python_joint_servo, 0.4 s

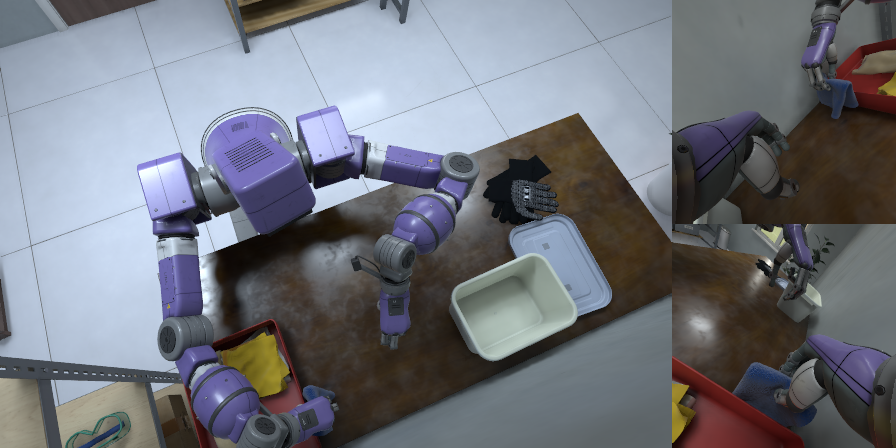R joints 114 15 -49 55 89 -89 -58, 642 -28 105, 7 3 -100, -5 100 3, 7, tips 16 37 123, 23 59 125, 6 59 124, -10 43 56. L joints 120 65 -66 127 67 -76 48, 519 185 143, 10 -3 -99, -96 25 -11, 44, tips 15 -17 124, 24 -76 125, 7 -76 125, -10 -40 66. Torso joints 263. Base. Camera 611 31 1200, -33 11 -94, 33 94 0
right.servo_j([1.994, 0.260, -0.862, 0.965, 1.557, -1.554, -1.019])
right.gripper.move(0.007)
right.move_thumb(0.016, 0.037, 0.123)
right.move_index(0.023, 0.059, 0.125)
right.move_middle(0.006, 0.059, 0.124)
right.move_ring(-0.010, 0.043, 0.056)
left.servo_j([2.086, 1.135, -1.154, 2.222, 1.169, -1.328, 0.833])
left.gripper.move(0.044)
left.move_thumb(0.015, -0.017, 0.124)
left.move_index(0.024, -0.076, 0.125)
left.move_middle(0.007, -0.076, 0.125)
left.move_ring(-0.010, -0.040, 0.066)
torso.move(0.263)
base.move(0.000, 0.000, 0.000)

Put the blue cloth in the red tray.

right.servo_j([1.971, 0.313, -0.834, 0.964, 1.577, -1.579, -1.077])
right.gripper.move(0.000)
right.move_thumb(0.017, 0.047, 0.120)
right.move_index(0.022, 0.054, 0.123)
right.move_middle(0.005, 0.054, 0.122)
left.move_thumb(0.015, -0.018, 0.124)
